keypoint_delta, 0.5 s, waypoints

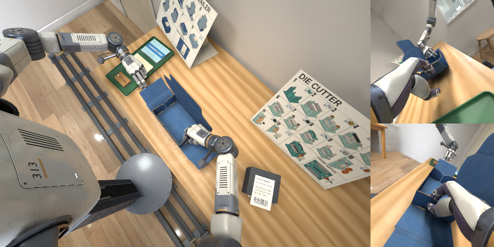R -38 760 171, -37 93 3, -62 -27 74, 0, tips 18 43 122, 26 53 126, 6 54 126, -10 43 56, -22 42 50. L -269 720 446, 32 86 -40, -53 51 68, 44, tips 15 -17 124, 24 -77 125, 6 -76 125, -10 -40 66, -22 -39 60. Base. Camera 798, -6 95 31, 100 7 0

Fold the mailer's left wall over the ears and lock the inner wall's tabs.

R499514499502501495497498501t502528485i492480490m499483489r500500500l500500500 L522507478513495482513478483t500500500i500500500m500500500r500500500l500500500 B500500500
